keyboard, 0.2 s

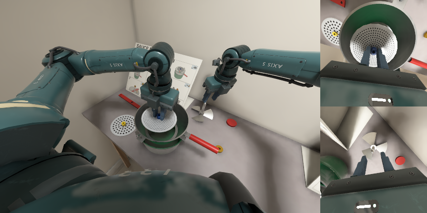R 230 350 405, -4 98 17, 96 -1 29, 41. L -4 321 278, -1 100 2, 87 2 -49, 19. Base. Camera 479, 0 70 71, 100 0 0

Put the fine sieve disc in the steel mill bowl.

L> d1 f22 s2 x19
